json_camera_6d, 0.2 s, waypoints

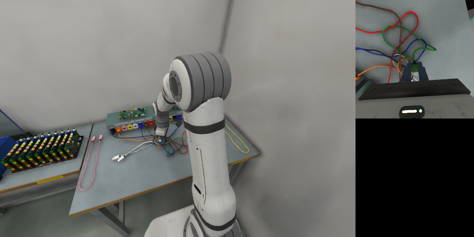R -79 124 739, -1 78 63, -16 62 -77, 17. Base. Camera 644, 0 -77 -64
{"arm": {"position": [-0.079, 0.124, 0.739], "rotation": [0.988, 0.105, -0.117, -0.156, 0.616, -0.772], "gripper": 0.017}, "base": [0.000, 0.000, 0.000]}

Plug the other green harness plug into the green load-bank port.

{"arm": {"position": [-0.034, 0.093, 0.777], "rotation": [0.932, 0.230, -0.280, -0.362, 0.590, -0.722], "gripper": 0.000}, "base": [0.000, 0.000, 0.000]}
